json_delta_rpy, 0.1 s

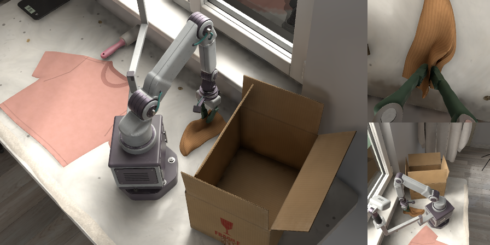R 217 208 45, -7 -13 -99, -73 68 -3, 4. Camera 304 -1025 1685, -9 59 -80, 100 3 -8

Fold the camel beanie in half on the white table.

{"arm": {"position": {"x": 0.1, "y": 0.0, "z": 8.2}, "grip": 0.00}}
